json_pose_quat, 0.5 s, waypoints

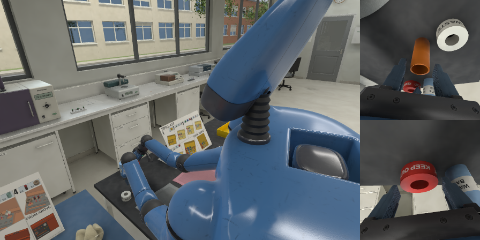R 804 -369 45, 53 4 -85, -7 100 0, 84. L 664 -196 70, 27 -31 -91, 76 65 0, 54. Base. Camera -25 482 832, 44 -81 -39, -88 -47 -3
{"right": {"position": [0.804, -0.369, 0.045], "rotation": [0.276, -0.032, 0.961, 0.009], "gripper": 0.084}, "left": {"position": [0.664, -0.196, 0.070], "rotation": [0.189, 0.407, 0.889, -0.087], "gripper": 0.054}, "base": [0.000, 0.000, 0.000]}

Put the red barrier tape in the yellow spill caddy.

{"right": {"position": [0.815, -0.369, 0.022], "rotation": [0.277, -0.031, 0.960, 0.011]}, "left": {"position": [0.663, -0.197, 0.050]}}
